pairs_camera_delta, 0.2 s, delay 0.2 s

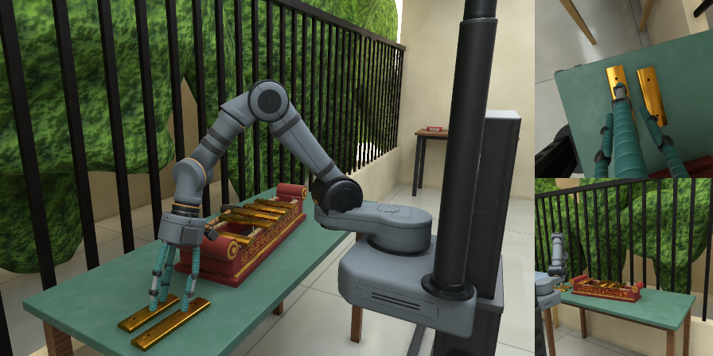R -225 280 835, -18 98 -6, -98 -18 4, 65. Base. Camera 526, -1 -97 -24

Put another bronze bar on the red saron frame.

position x=+5 y=+27 z=+2 rotation rx=+0.3 ry=+0.6 rz=+0.2 | base forward=+0 left=+0 turn_left=+0.0
